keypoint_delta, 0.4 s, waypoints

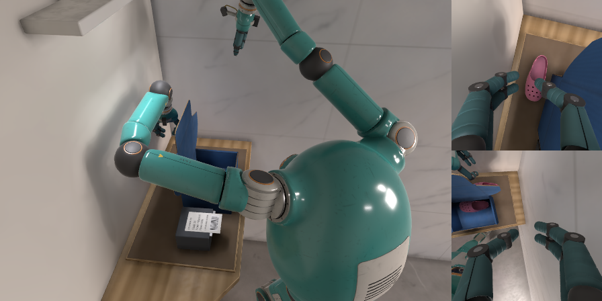R 40 404 1035, -18 94 28, 22 -24 95, 25, tips 0 -22 145, 12 21 146, -12 21 146. L -228 699 932, -6 95 32, 100 5 6, 25, tips 0 22 146, 12 -20 146, -12 -21 146. Base. Camera 901, 0 65 76, 100 0 0

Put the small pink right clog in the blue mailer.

R500500500499501496501499504t500499500i500501500m500501500 L491627506521488517534486545t500500500i500500500m500500500 B500500500
